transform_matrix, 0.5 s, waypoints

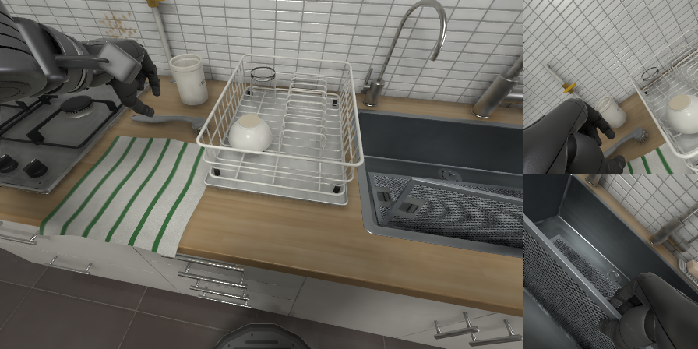R 360 -566 199, -2 1 -100, 100 -7 -2, 0, tips 18 40 124, 21 56 126, 2 52 124, -12 49 121, -27 51 108. L 466 188 391, 35 -5 -94, -93 13 -35, 14, tips 15 -26 124, 15 -67 125, 7 -43 74, -10 -40 66, -22 -40 59. Base. Head 0 45. Camera 112 -1 611, 65 0 -76, 0 -100 0
right matrix: 0.069 0.997 -0.018 0.360 0.998 -0.069 0.008 -0.566 0.007 -0.018 -1.000 0.199; gripper: 0.000; thumb: 0.018 0.040 0.124; index: 0.021 0.056 0.126; middle: 0.002 0.052 0.124; ring: -0.012 0.049 0.121; little: -0.027 0.051 0.108
left matrix: -0.139 -0.927 0.348 0.466 -0.990 0.131 -0.046 0.188 -0.003 -0.351 -0.937 0.391; gripper: 0.014; thumb: 0.015 -0.026 0.124; index: 0.015 -0.067 0.125; middle: 0.007 -0.043 0.074; ring: -0.010 -0.040 0.066; little: -0.022 -0.040 0.059
base: 0.000 0.000 0.000
head: 0.003 0.785

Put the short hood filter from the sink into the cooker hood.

right matrix: 0.025 0.994 0.106 0.378 1.000 -0.025 -0.001 -0.566 0.002 0.105 -0.994 0.260; thumb: 0.020 0.082 0.098; index: 0.019 0.028 0.111; middle: 0.004 0.042 0.119; ring: -0.011 0.045 0.119
left index: 0.014 -0.068 0.125; middle: 0.006 -0.043 0.073
